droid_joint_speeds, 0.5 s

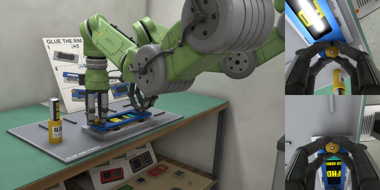R joints -15 -24 64 69 126 140 -37, 436 -105 907, 0 0 -100, -100 4 0, 0, tips 19 -10 146, 18 4 144, -18 9 147, -18 -5 145. L joints -16 -24 68 64 52 -137 35, 442 96 908, 0 0 -100, -84 55 0, 4, tips 19 9 146, 18 -11 147, -18 -5 145, -18 10 146. Torso joints 767. Base. Camera -182 646 1192, 62 -75 -24, -76 -64 4

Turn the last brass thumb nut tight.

[0.00, 0.19, -0.40, 0.33, -0.20, 0.27, 1.89, 0.96, 0.000, -0.005, 0.002, 0.000, 0.009, 0.002, 0.000, 0.009, 0.004, 0.000, -0.008, 0.003, 0.00, 0.14, -0.28, 0.24, 0.16, -0.21, -1.94, 0.98, 0.000, 0.000, 0.000, 0.000, 0.000, 0.000, 0.000, 0.000, 0.001, 0.000, 0.000, 0.000, 0.000, 0.000, 0.000, 0.000]
